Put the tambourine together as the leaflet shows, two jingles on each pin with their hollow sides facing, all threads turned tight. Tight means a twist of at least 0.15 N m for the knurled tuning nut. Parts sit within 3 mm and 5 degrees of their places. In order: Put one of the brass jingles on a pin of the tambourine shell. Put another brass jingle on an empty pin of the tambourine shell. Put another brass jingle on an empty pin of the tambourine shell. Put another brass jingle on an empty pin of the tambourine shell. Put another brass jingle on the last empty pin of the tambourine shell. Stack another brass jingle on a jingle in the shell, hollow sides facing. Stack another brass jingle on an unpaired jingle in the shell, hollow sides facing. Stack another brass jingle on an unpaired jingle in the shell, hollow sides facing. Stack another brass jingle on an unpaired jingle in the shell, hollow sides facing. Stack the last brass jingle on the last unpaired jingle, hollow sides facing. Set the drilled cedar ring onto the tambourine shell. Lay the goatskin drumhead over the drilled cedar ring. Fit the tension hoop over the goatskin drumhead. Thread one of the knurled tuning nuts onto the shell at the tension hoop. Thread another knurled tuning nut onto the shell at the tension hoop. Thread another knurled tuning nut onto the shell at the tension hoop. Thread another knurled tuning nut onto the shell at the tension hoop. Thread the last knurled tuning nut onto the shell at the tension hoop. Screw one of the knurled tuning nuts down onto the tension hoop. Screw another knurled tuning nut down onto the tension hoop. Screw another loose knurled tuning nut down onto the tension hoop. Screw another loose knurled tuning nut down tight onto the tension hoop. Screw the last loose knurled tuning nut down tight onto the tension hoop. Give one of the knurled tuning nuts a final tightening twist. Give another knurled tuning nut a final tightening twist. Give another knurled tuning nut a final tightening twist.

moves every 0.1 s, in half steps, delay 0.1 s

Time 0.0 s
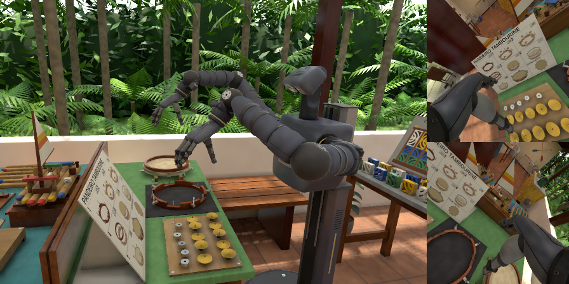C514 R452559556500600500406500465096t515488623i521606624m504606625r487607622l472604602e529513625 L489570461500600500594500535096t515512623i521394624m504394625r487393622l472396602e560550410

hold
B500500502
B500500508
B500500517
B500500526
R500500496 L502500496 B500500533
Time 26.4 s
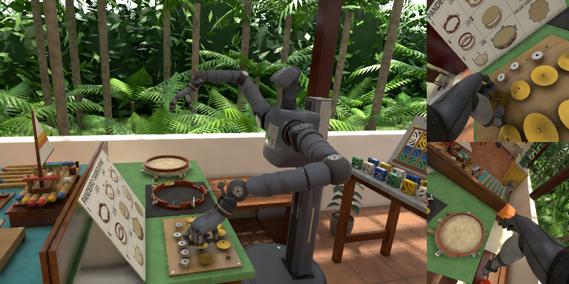C514 R457559649500600500401500484096t515488623i521606624m504606625r487607622l472604602e546513702 L495637448497600499595503530021t516479607i516427609m506457574r490459566l479461560e597571455

Lt500500498i501505497m500500497r500500497l500500497
Lt500499498i501506498l501500497
Lt500496499m500500497r500500497
L502494502m500500497r500500497l501499498
L502482502m500500497l500500498
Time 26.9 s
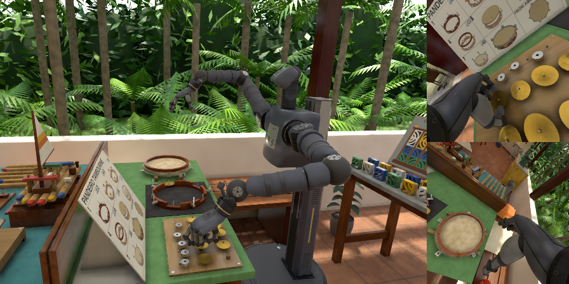C514 R457559649500600500401500484096t515488623i521606624m504606625r487607622l472604602e546513702 L495638448497600499595503530022t516479607i517428608m506457570r490459562l479461556e597571455

L500464500m500500497r500500497l500500498
L500442500m500500497l500500498
L499432518
L496438552m500499498r499499499l500499499
L492458580
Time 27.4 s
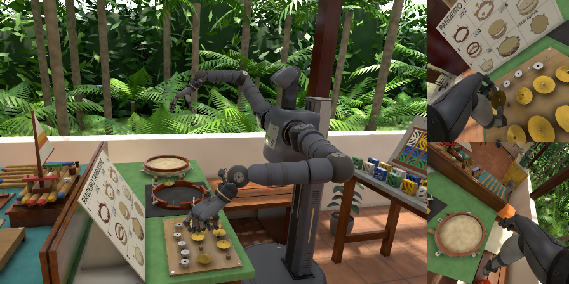C514 R458559649500600500401500484096t515488623i521606624m504606625r487607622l472604602e546513702 L494623453497600499595503530022t516479607i517428608m506456565r490459559l479460553e599569455

L491482598
L491496606r500499499l500499499e468500499
L491500608
L491500608
L493502608
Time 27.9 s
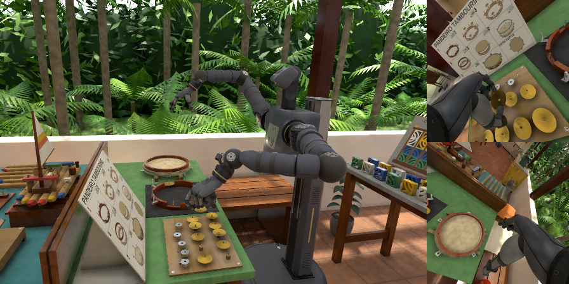C514 R457559649500600500401500484096t515488623i521606624m504606625r487607622l472604602e546513702 L492621478497600499595503530023t516479607i517428608m506456565r490458557l478459552e593569455

L491500608
L491500608
L491500608e423512518
L491500608e415508526
L491500608e410512534
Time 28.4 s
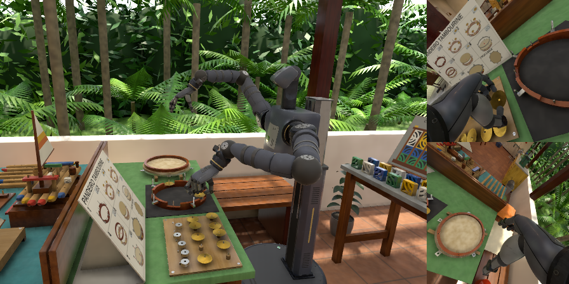C514 R457559649500600500401500484096t515488623i521606624m504606625r487607622l472604602e546513702 L490621508497600499595503530023t516479607i517428608m506456565r490458557l478458552e576573458

L491500608e408516542
L493500608e406512552
L493500606e407512560
L491500608e409512568
L491500608e412512576
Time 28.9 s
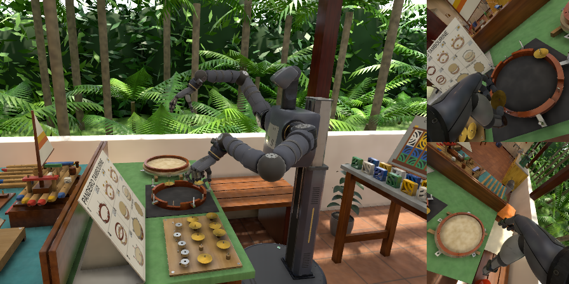C514 R457559649500600500401500484096t515488623i521606624m504606625r487607622l472604602e546513702 L488621537497600499595503530023t516479607i517428608m506456565r490458557l478458552e551576470

L491500606e418506582
L493502606
L494514590
L495536564
L498546536
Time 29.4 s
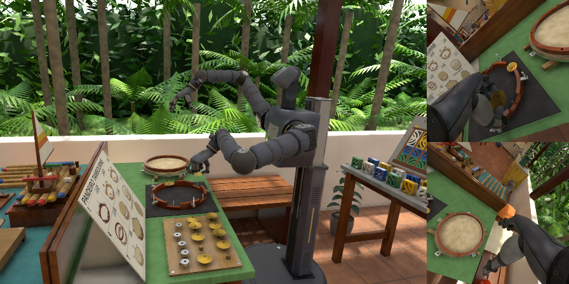C514 R457560649500600500401500484096t515488623i521606624m504606625r487607622l472604602e546513702 L485625566497600499595503530023t516479607i517428608m506456565r490458557l478458552e529581494

L499538512
L500524500
L500512498
hold
hold
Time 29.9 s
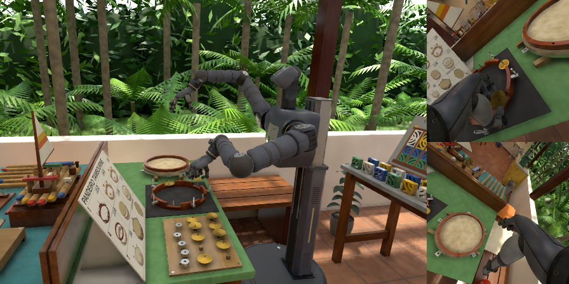C514 R457559649500600500401500484096t515488623i521606624m504606625r487607622l472604602e546513702 L485631567497600499595503530023t516479607i517428608m506456565r490458557l478458552e529584496

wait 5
L500502498
L500506498
L500510498
L500510500
L500510500
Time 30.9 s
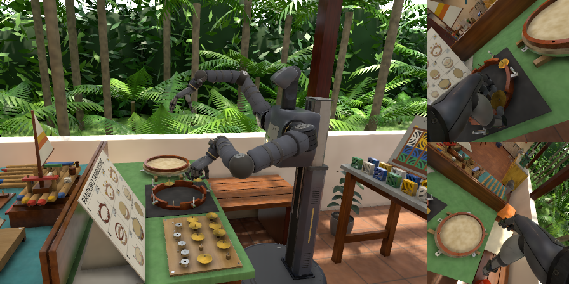C514 R457559649500600500401500484096t515488623i521606624m504606625r487607622l472604602e546513702 L485632567497600500595503530023t516479607i517428608m506456565r490458557l478458552e529585496

L500510500
L500510500
L500510500e500500500
L500512500e500500500
L500510500e500502500
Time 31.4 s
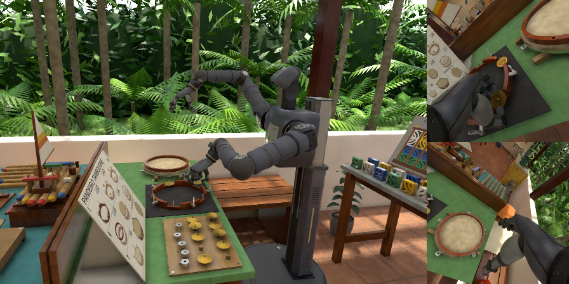C514 R457559649500600500401500484096t515488623i521606624m504606625r487607622l472604602e546513702 L485635567497600499595503530023t516479607i517428608m506456565r490458557l478458552e529586496

L502510500
L500510500
L500512500
L500508500
hold
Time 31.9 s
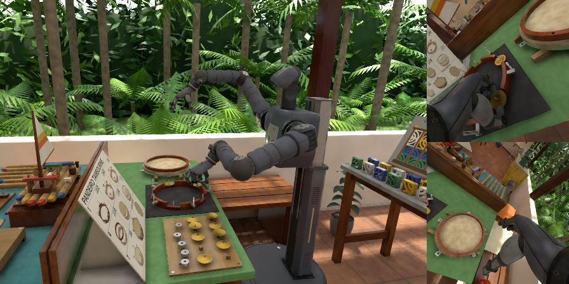C514 R457559649500600500401500484096t515488623i521606624m504606625r487607622l472604602e546513702 L485638567497600499595503530023t516479607i517428608m506456565r490458557l478458552e529588496

L500500500
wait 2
Lt500498499i500502500
Lt500499500i500501500
Lt500502500i500498500
Lt500503500i500497499
